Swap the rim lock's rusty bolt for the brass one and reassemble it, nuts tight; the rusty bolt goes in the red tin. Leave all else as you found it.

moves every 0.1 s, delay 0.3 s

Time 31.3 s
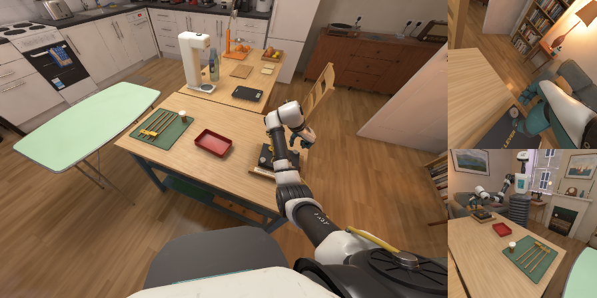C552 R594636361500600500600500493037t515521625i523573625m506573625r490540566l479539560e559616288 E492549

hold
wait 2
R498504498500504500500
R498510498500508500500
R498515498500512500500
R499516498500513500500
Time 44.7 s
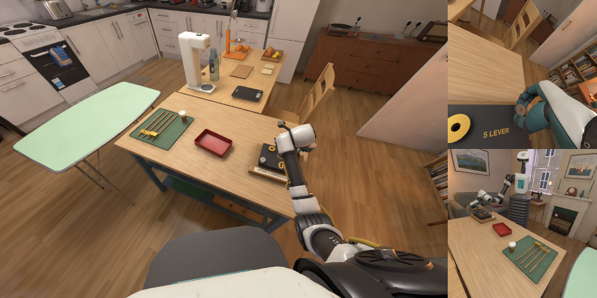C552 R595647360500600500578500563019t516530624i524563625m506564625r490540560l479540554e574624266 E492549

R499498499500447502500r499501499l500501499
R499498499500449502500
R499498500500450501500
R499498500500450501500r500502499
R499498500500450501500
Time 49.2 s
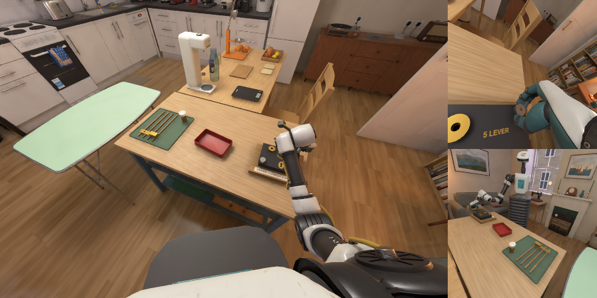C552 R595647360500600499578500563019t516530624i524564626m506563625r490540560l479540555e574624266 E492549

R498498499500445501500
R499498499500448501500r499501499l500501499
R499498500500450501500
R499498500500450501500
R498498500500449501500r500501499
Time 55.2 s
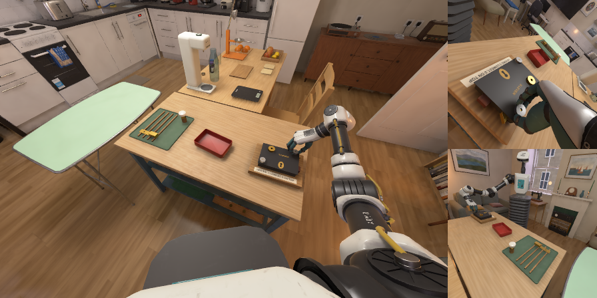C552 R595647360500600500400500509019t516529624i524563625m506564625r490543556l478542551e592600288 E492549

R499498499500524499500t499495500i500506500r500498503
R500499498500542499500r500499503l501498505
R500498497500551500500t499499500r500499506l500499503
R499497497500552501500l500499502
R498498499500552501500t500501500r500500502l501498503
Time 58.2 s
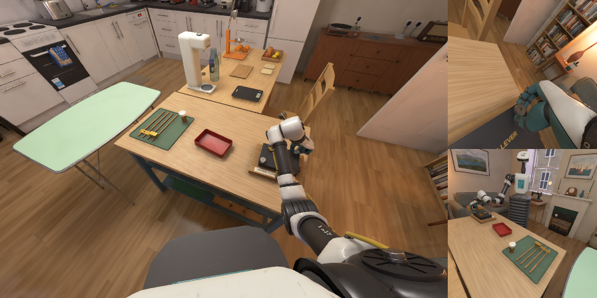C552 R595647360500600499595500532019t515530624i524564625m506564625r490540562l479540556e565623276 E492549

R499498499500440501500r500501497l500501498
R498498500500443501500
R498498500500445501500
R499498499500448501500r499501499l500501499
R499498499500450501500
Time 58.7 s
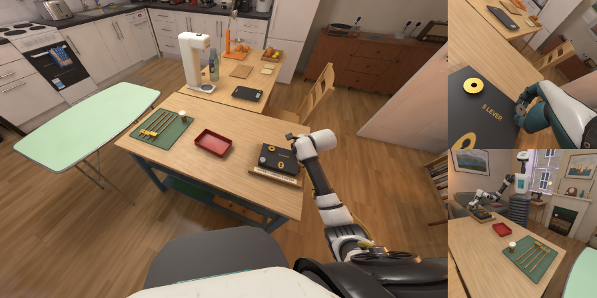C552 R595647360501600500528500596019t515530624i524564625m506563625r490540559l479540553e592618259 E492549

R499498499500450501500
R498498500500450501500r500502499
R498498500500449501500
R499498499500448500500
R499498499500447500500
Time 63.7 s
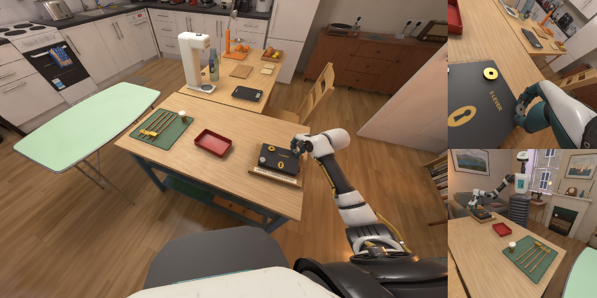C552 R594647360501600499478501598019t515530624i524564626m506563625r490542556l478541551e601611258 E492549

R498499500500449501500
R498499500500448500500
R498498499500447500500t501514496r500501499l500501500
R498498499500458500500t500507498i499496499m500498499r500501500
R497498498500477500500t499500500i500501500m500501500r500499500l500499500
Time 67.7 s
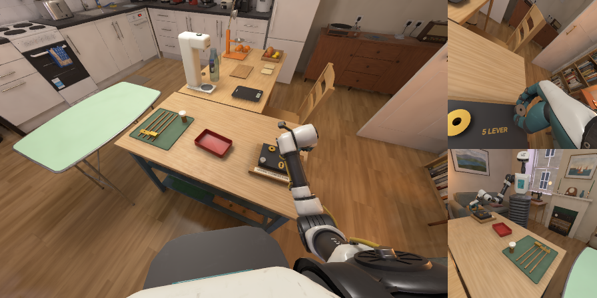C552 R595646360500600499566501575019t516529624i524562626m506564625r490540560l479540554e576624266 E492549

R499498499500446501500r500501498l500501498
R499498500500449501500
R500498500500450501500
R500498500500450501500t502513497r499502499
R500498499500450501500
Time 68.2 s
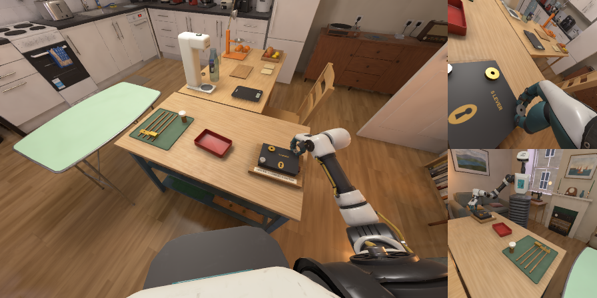C552 R594647360501600499475501597018t514530624i524562626m507564625r490541557l478541552e601611259 E492549

R499498500500449501500
R499498500500447500500
R499498500500448500500
R498498499500462500500
R498497499500481500500
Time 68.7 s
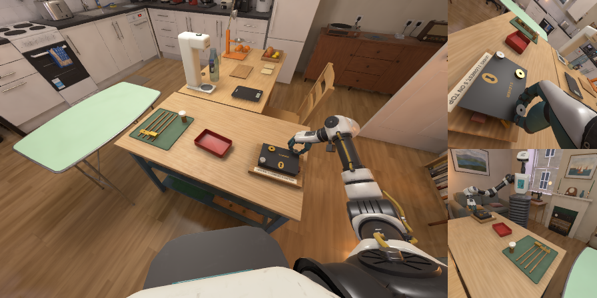C552 R595646360500600500412500547018t515530624i524562626m507564625r490543555l478542551e600604274 E492549

R499495498
R499493498
R499493499
hold
hold
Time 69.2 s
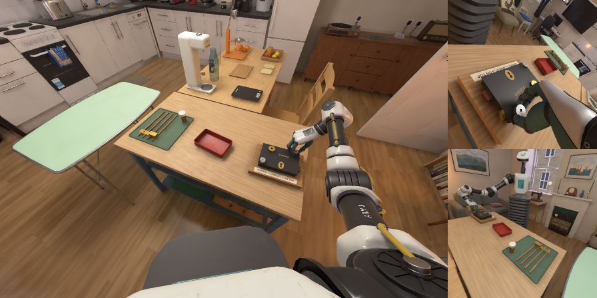C552 R595646360499600500400499497019t515529624i524562626m507564625r490543555l478542551e590598291 E492549

hold
R499497499500500500500
hold
hold
hold
R499488499500501500500
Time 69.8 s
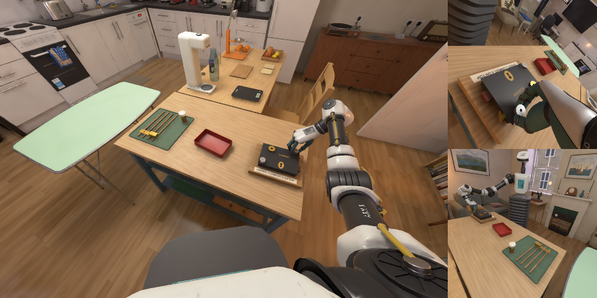C552 R594645360500600500400500498019t515529624i524562626m507564625r490543555l478542551e590598291 E492549

R499479501500504500500
R502478507500514500500
R504487512500525500500
R506494516500534500500
R507497518500537500500
R507498519500537500500
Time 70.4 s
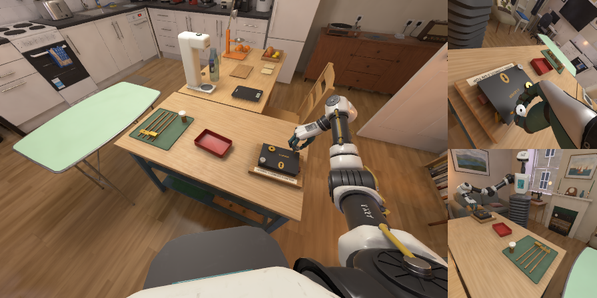C552 R595639361500600500400500504019t515529624i524562626m507564625r490543555l478542551e592597290 E492549

R506498520501537500500
R506498519501538499500
R506498519501538499500
R506498519500538500500
R506499520500537500500
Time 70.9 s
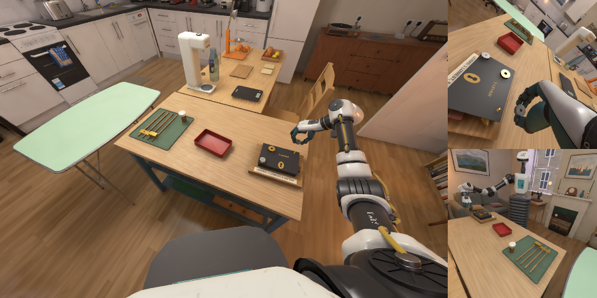C552 R598639371499600499419500559019t515529624i524562626m507564625r490543555l478542551e596600284 E492549

R506506518500535499500
R505515516501531499500
R503526510501521499500t502514496
R501533505500512499500
R500537501
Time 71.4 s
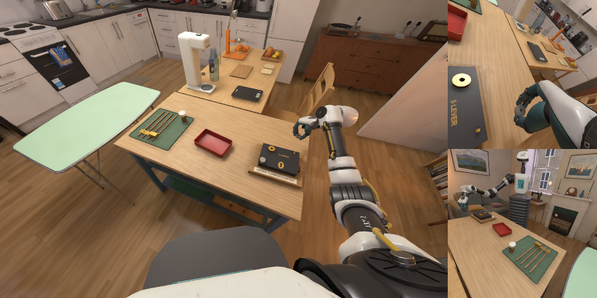C552 R602639380499600500468500595019t515529624i524562626m507564625r490543555l478542551e592605282 E492549

R499536499
R499529498
R499521498
R499512499501500500500
R499508499
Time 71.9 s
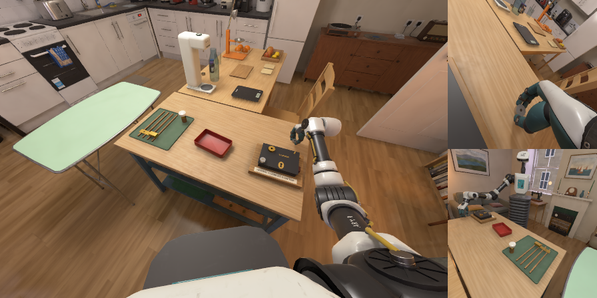C552 R603655384500600500488500599018t515529624i524562626m507564625r490543556l478542551e584609283 E492549

R499504499
hold
hold
hold
Rt501507498i499497499m500497499
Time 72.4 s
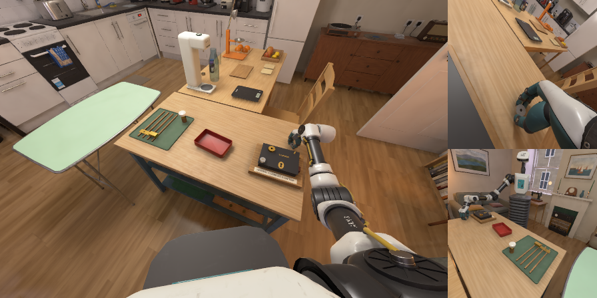C552 R603663384500600500488500599018t515529624i524562626m507564625r490543556l478542551e582610284 E492549

Rt499500500i500499500m500499500
Rt500498500i500502500m500502500
Rt500496500i500504500m500504500
Rt500492500i500511500m500509500r500499502l500499501
Rt500494500m500507500r501496503l501497503
Rt500497500i500505500r500499505l500499504
Rr500499504l501499503
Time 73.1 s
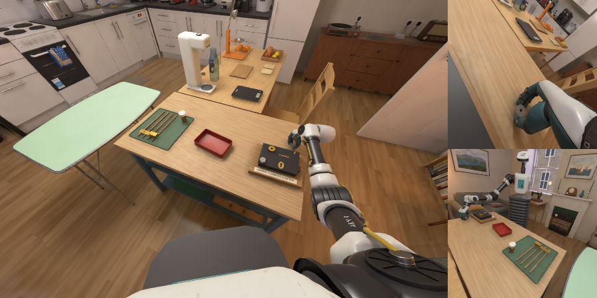C552 R603663384500600500488500599024t515527625i524564626m507566625r490543556l478542551e582610284 E492549

Rr500500506l501500506
Ri499500500
Rr500500504
Rl500500501
hold
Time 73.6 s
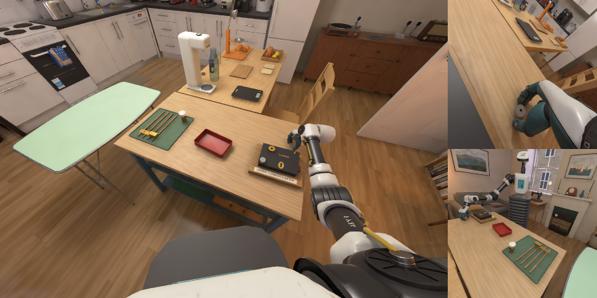C552 R603663384500600500488500599037t515521625i524572626m507573625r490540562l479539556e582610284 E492549

hold
R499490499
R499481499
R499472499
R499469498
R499468499
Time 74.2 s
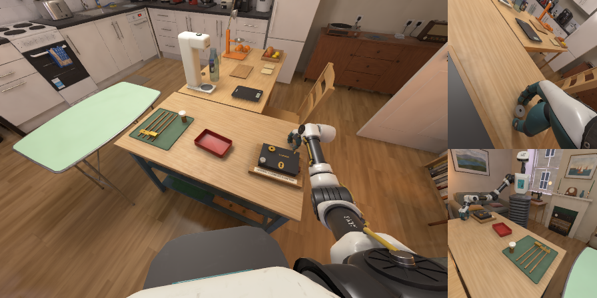C552 R603661384500600500488500599037t515521625i523573626m507573625r490540566l479539559e583610284 E492549

R499468499
R499467499
R499468499
R499473499
R500478499
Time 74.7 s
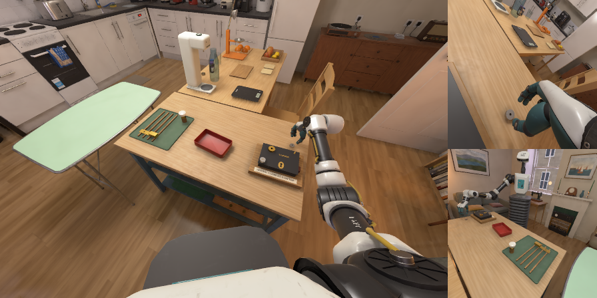C552 R603647384500600500488500599037t515521625i523573626m507573625r490540566l479539559e586609283 E492549

R500486499
hold
hold
hold
hold
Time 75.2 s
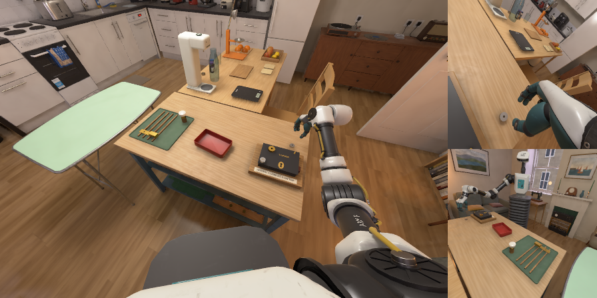C552 R603637384500600500488500599037t515521625i523573626m507573625r490540566l479539559e588606284 E492549

B499508496
B499521488
B498537479
B498549472
R494495497 B497558468
B498562466
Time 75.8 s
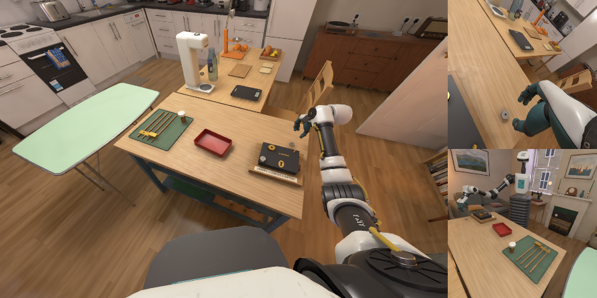C552 R601638383499600500488500599037t515521625i523573626m507573625r490540566l479539559e587606284 E492549

B498561466
B498555469
B498546473
B499532481
B499517490
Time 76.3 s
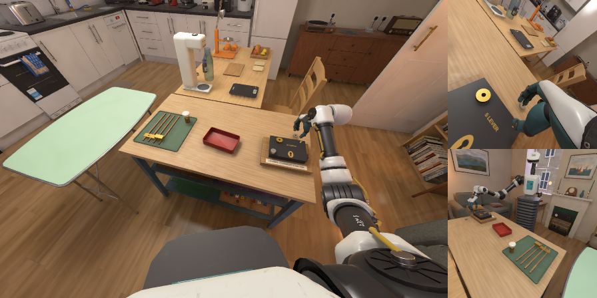C552 R603637384500600501488499599037t515521625i523573626m507573625r490540566l479539559e589606284 E492549

hold
hold
hold
hold
hold
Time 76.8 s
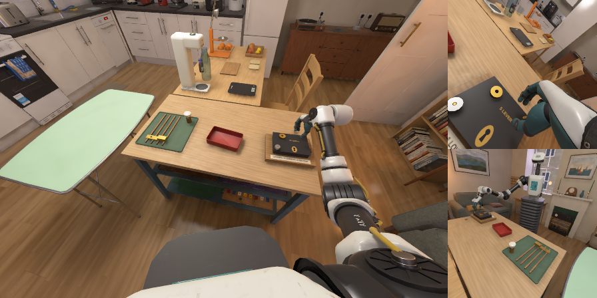C552 R604637384500600500488500599037t515521625i523573626m507573625r490540566l479539559e590606284 E492549

hold
hold
hold
hold
hold
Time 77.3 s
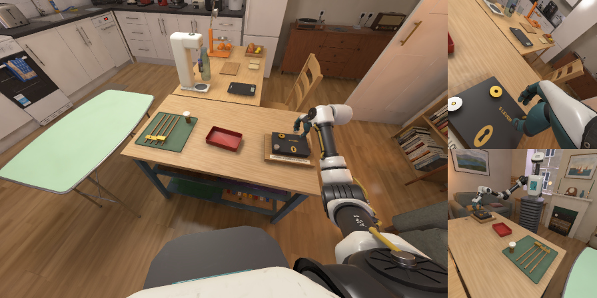C552 R603637383500600500488500599037t515521625i523573626m507573625r490540566l479539559e589606284 E492549

R498497499
R497491498500504500500
R494485496500509500500
R489487493500519500500
R483494490500528500500
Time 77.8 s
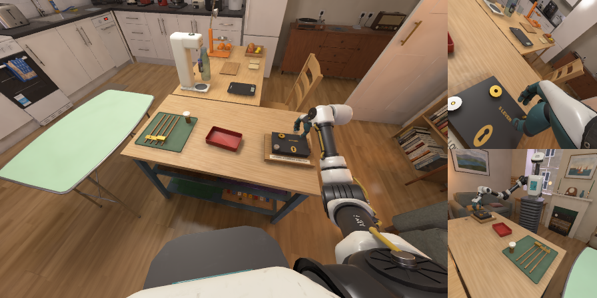C552 R603637383500600500488500599037t515521625i523573626m507573625r490540566l479539559e588606284 E492549

R480500488500534500500
R479500489500537500500
R479500489500537500500
R479499489500537499500
R480499489499537499500
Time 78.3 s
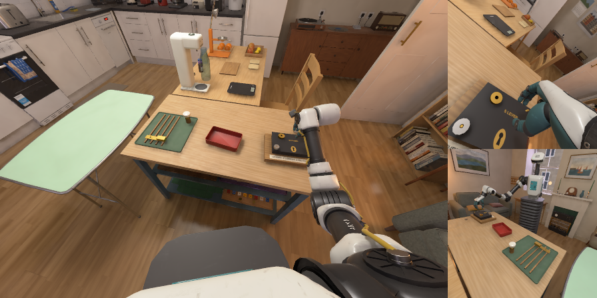C552 R597634380500600501527500596037t515521625i523573626m507573625r490540566l479539559e582612282 E492549

R479500489499537500500
R479500489499537500500
R479500488500537500500
R480500488500537499500
R480500488499537500500
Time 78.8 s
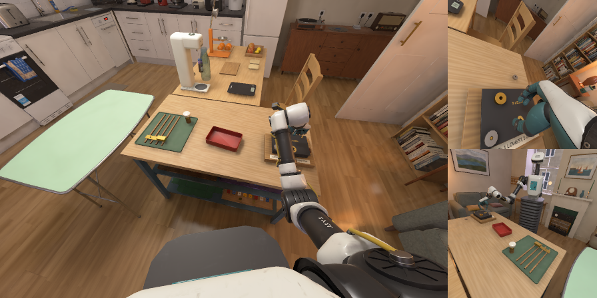C552 R587635375500600500578500563037t515521625i523573626m507573625r490540566l479539559e563617285 E492549

R480500489499535500500
R482500490500533500500
R485500492500527500500
R489499494500519500500
R494498496499510500500
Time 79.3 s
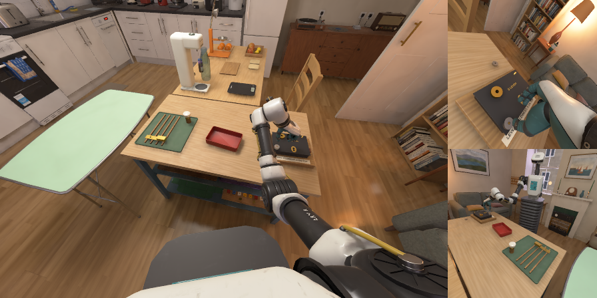C552 R578636370500600500600500508037t515521625i523573626m507573625r490540566l479539559e548614291 E492549

hold
hold
hold
hold
hold
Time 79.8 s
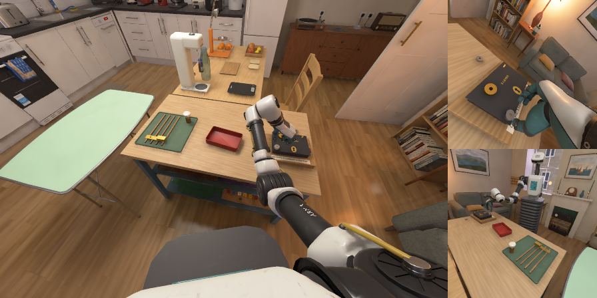C552 R575636368500600500599500484037t515521625i523573626m507573625r490540566l479539559e544610295 E492549

hold
R497504500501503500500
R496510500501505500500
R496516500501508500500
R497516500500509500500
R498516500500509500500
R499514499500508500500
R499512498
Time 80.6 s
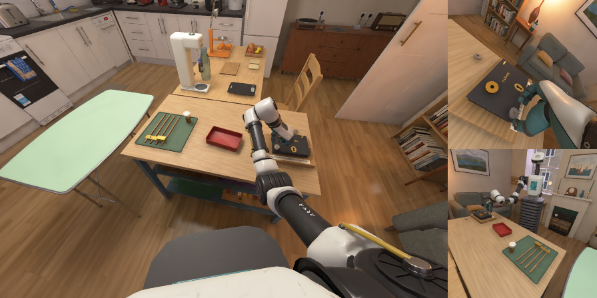C552 R574640369500600501597500477037t515521625i523573626m507573625r490540566l479539559e543610296 E492549

R500508499500503500500
hold
hold
R499498499
Rt500506500i500494500m500495500
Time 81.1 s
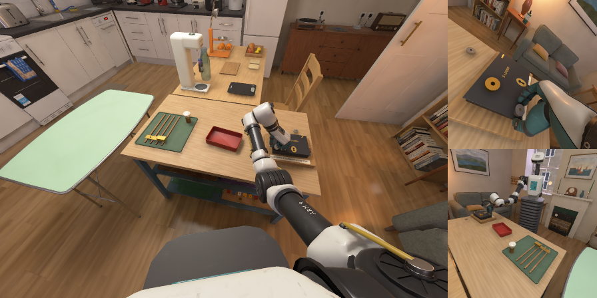C552 R574647369500600500595500468037t515521625i523573626m507573625r490540566l479539559e543608297 E492549

hold
Rt500505500i500493500m500495500
Rt500505500i500493500m500495500
Rt500504500i500493500m500495500
Rt500500499m500495500
Rt500501500m500499500
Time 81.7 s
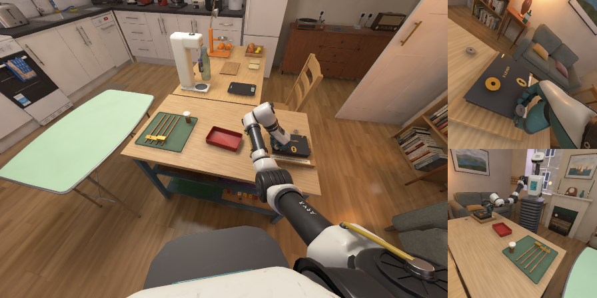C552 R574647369500600500595500468025t515527625i523566626m507567625r490540566l479539559e543608297 E492549

Rt500507498i499495498m499498498
Rt501514497i499493498m499496498r500500497l500500498
Rt501517495i499491497m499494497l501500497
R499498499501496500500m500494498r500500497
R499498499501478500500i498490497m500493498r500500497l501501498
R499498498500462500500t501514496l500500498
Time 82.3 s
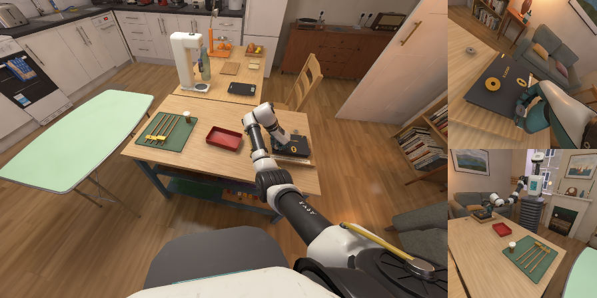C552 R574647369500600500595500468019t515529624i524562626m506564625r490540564l479539558e543608297 E492549

R499498498500467499500r500500497l500500498
hold
R499498499r500501497l500501498
R499498499500500500500
hold
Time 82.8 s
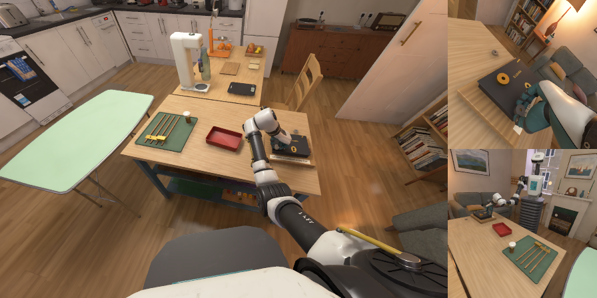C552 R574647369500600500600500505019t516529624i524562626m506563625r490540560l479540555e543616289 E492549

Rt500514496r500501498l500501498
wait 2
R499498499500478500500t499514496r499501499
R499498499500456500500
R499498498500442500500
R500498498500442500500
R500498499500441500500
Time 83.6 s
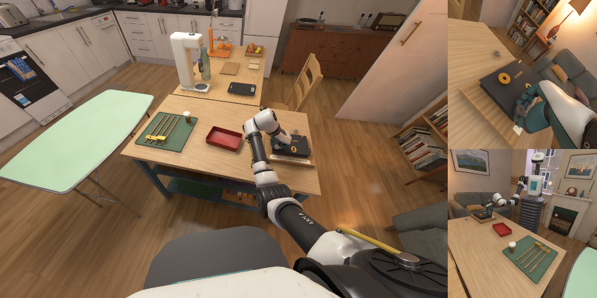C552 R574647369500600500599500513018t515529624i524562626m506563625r490542556l478541551e544617287 E492549

R500498499501440500500
R499498499501441500500
R499498499500440500500
R499498499500440500500
R500498499500441501500
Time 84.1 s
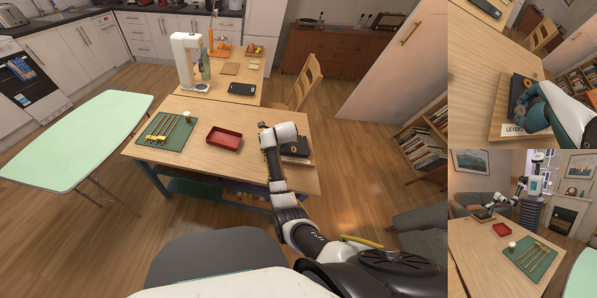C552 R574647369500600500555500584019t515529624i524562626m506563625r490542556l478542551e558626272 E492549

R500498499500441501500
R500498499500441501500
R500498499500440501500
R500498500499441501500
R500498500499444500500
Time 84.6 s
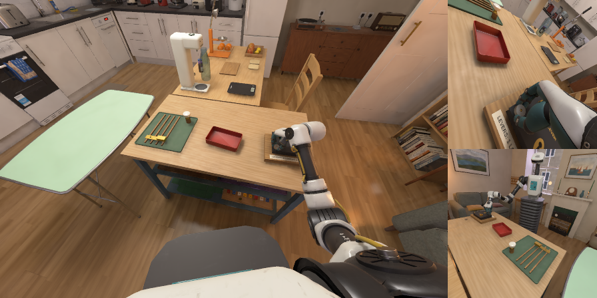C552 R573647369501600500452500588018t514529624i524562626m506563625r490542556l478542551e581619272 E492549

R500498500500446500500t501513497i499492498m500495498r500501500
R499498499500461500500t500506499i499496499m500498499
R499498499499480500500t499500500i499500500m500501500r500499500
R499498499499494500500t499498500i500502500m500503500r500499500
Rt498496499i500504499m500505500
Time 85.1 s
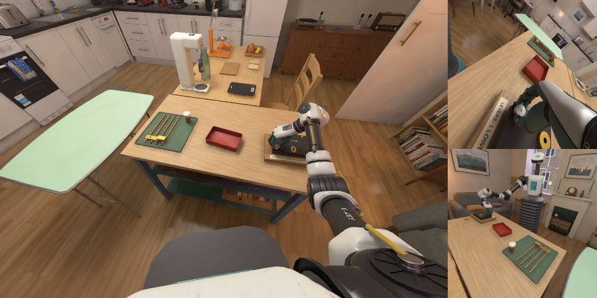C552 R574647369501600501401500513019t515529624i524562626m506563625r490543556l478542551e579604293 E492549

R499498499500514500500t499494499i500510499m500507500r500499502l500499502
R499498499500532500500i500508499m500505500r500499506l501497503
R500498497499547500500t500499500i500504500r500499506l501498505
R500498497500553500500r500499503
R499498498500556500500i500499500r500500502
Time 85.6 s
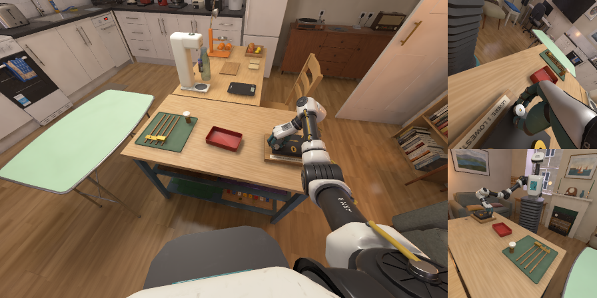C552 R573647369500600501400500500029t515524624i524567626m506568625r490542557l478541552e576601296 E492549

R498498499501557501500i500499500r500500502l500500502
R498498499501558501500r500501503
R498499499500559501500r500500502l500500502
R498498499500559500500r500500502
R499498500500561500500l501500502
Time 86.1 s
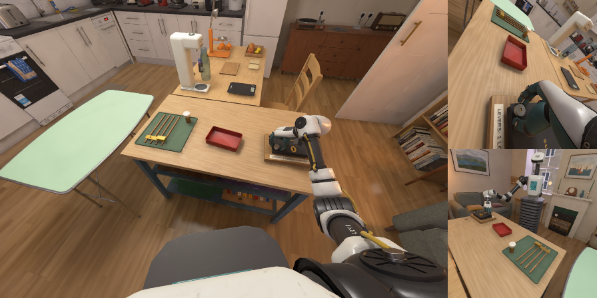C552 R573647369501600500427501568033t515523624i524571625m506571625r490540563l479539556e584615275 E492549

R499499499500562499500
R499499499499563500500
R499499499499565500500
R499499500499566499500
R498499500499567499500
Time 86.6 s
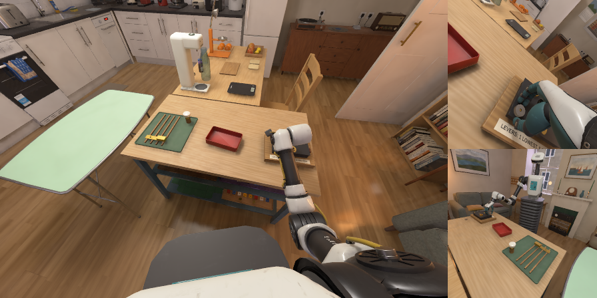C552 R574647369499600501526499597033t515523624i524571625m506571625r490541566l479539560e565626270 E492549

R498498500499567499500t500504500i500495500m500495500
R498498499499567500500
R499497498498560500500t500504500i500494500m500495500
R499497498499538500500t500503500i500494500m500495500
Rt500503500i500494500m500499500
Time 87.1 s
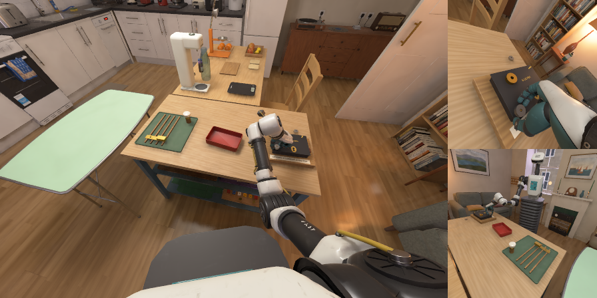C552 R574647369499600502594500533033t515523624i524570625m506571625r490541566l479539560e545619285 E492549

Rt500503501i500500499m500501500
R498497498500493500500t500503499i499498499m500498499l500500499
R498498499500473500500t501508497i499495498m500495498r500500498l500500498
R499499499500451500500t501507498r500500497l501500497
R499498499500437500500t500504499m500496499r500500497
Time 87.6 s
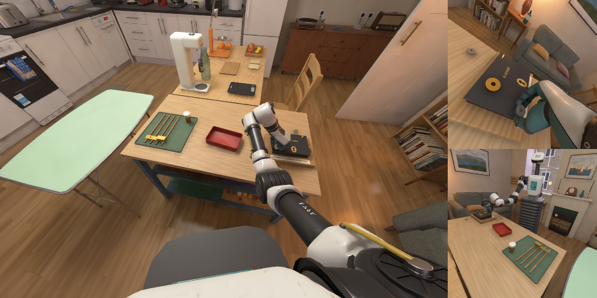C552 R574647369500600501595500468022t515528625i524563626m506566625r490541566l479539560e543609296 E492549

R499498498500434499500t499506499i499494499m500496499r500500497l501500497
R499498499500433499500t499508498m500496499r500500497
R499498499500434499500t499509497i499493498m500495498r500500497l500500498
R499498499501435500500t499510497i499492498m500494498r500500497l500500498
R499498499501436500500t500512497l500500498
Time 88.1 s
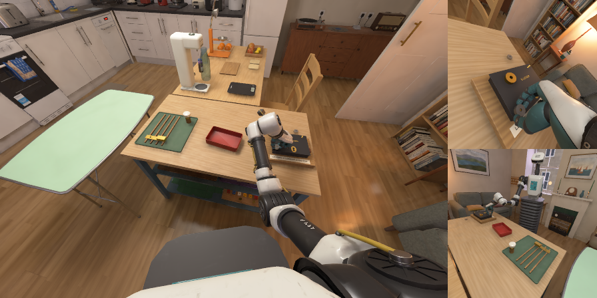C552 R574647369499600500591501541020t516529624i524563625m506564625r490541562l479539556e546621281 E492549

R499498499500437500500r500501497l500501498
R499498499500439500500
R499498499500440501500m500494498l500501499
R500498499499441501500
R500498499499441501500r499501499l500501499
